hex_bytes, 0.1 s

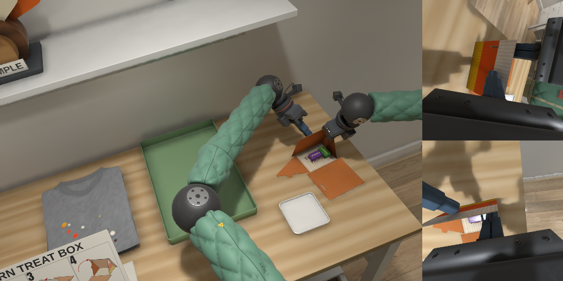R 296 967 853, -16 92 34, 90 0 43, 1. L 218 950 858, 59 75 -31, 35 -58 -73, 0. Base. Camera 1847, -8 74 67, 99 11 0

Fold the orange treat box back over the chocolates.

800800800800800800FFF7FD82081C800800800FE9800800800
